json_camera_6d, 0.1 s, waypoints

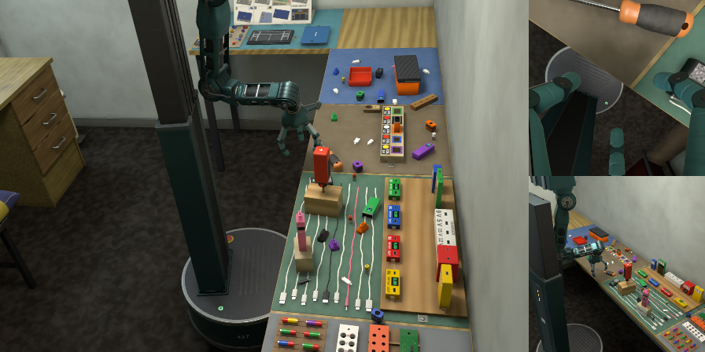R 124 -104 1866, 20 81 55, -8 57 -82, 94, tips 0 -55 152, 48 28 152, -48 28 152. Base. Camera 1148, -10 -79 -61
{"arm": {"position": [0.124, -0.104, 1.866], "rotation": [0.977, -0.122, -0.176, -0.076, 0.571, -0.818], "gripper": 0.094, "thumb": [0.000, -0.055, 0.152], "index": [0.048, 0.028, 0.152], "middle": [-0.048, 0.028, 0.152]}, "base": [0.000, 0.000, 0.000]}

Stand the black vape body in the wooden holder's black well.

{"arm": {"position": [0.125, -0.104, 1.866], "rotation": [0.977, -0.121, -0.175, -0.076, 0.570, -0.818], "gripper": 0.094, "thumb": [0.000, -0.055, 0.152], "index": [0.048, 0.028, 0.152], "middle": [-0.048, 0.027, 0.152]}, "base": [-0.004, 0.000, -0.027]}
